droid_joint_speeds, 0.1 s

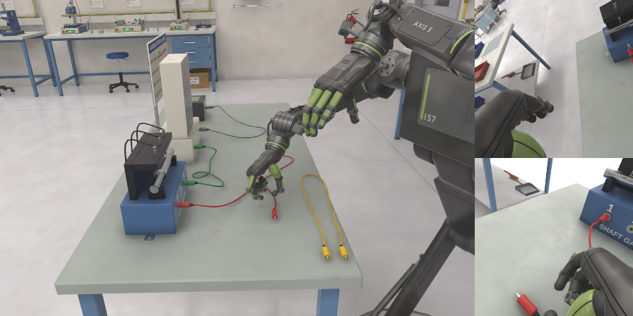R joints 20 55 -28 117 50 -57 51, 465 -206 915, 1 44 -90, 100 -2 0, 14, tips 17 27 107, 17 67 108, 6 43 74, -10 40 66, -21 39 60. L joints 109 17 -76 108 75 -103 88, 427 -11 1188, 0 0 -100, -100 0 0, 96, tips 15 12 123, 21 -106 124, 4 -106 125, -13 -107 122, -28 -104 102. Torso joints 456. Base. Camera 885 579 1446, -36 -84 -41, -91 40 -3

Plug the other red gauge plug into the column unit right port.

[-0.02, -0.04, 0.01, 0.04, -0.12, -0.05, 0.13, 0.86, 0.000, 0.000, 0.000, 0.000, 0.000, 0.000, 0.000, 0.000, 0.000, 0.000, 0.000, 0.000, 0.000, 0.000, 0.000, 0.00, 0.00, 0.00, 0.00, 0.00, 0.00, 0.00, 0.00, 0.000, 0.000, 0.000, 0.000, 0.000, 0.000, 0.000, 0.000, 0.000, 0.000, 0.000, 0.000, 0.000, 0.000, 0.000, 0.000, 0.000, 0.000, 0.00]
